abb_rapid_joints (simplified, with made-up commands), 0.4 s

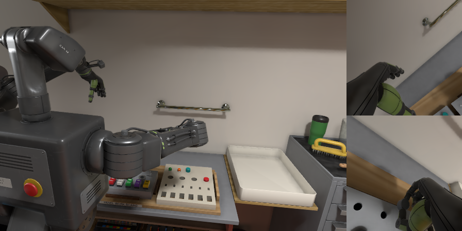R joints 83 30 -107 101 39 -68 93, 524 -92 84, 1 0 -100, 100 -6 1, 10, tips 18 29 106, 18 64 108, 7 45 63, -10 43 56, -22 42 50. L joints 103 36 -69 97 71 -98 56, 528 149 427, 0 0 -100, -100 0 0, 96, tips 15 12 123, 21 -106 124, 4 -106 125, -13 -107 122, -28 -104 102. Torso joints 463. Base. Camera -393 -434 681, 93 20 -31, 22 -98 3
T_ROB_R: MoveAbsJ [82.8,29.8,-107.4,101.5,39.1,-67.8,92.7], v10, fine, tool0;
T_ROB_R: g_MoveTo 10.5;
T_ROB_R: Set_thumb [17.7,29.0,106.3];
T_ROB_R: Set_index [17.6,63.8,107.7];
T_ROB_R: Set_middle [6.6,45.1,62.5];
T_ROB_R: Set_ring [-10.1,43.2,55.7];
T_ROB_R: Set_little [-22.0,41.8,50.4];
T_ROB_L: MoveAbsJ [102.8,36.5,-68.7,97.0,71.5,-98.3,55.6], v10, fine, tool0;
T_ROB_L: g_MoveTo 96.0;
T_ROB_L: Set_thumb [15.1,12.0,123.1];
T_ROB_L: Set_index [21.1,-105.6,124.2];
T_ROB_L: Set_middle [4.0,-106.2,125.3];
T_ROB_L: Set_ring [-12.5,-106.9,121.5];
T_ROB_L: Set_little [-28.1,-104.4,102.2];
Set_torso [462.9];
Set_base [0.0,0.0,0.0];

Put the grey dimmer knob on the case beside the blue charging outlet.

T_ROB_R: MoveAbsJ [81.0,13.3,-105.7,96.6,40.2,-76.9,99.9], v300, fine, tool0;
T_ROB_R: g_MoveTo 0.0;
T_ROB_R: Set_thumb [17.6,34.4,103.5];
T_ROB_R: Set_index [18.9,56.7,105.1];
T_ROB_R: Set_middle [6.6,45.2,62.5];
T_ROB_R: Set_ring [-10.2,43.4,55.6];
T_ROB_R: Set_little [-21.2,40.9,51.1];
T_ROB_L: MoveAbsJ [103.0,36.4,-68.6,96.9,71.6,-98.4,55.6], v10, fine, tool0;
Set_torso [461.3];
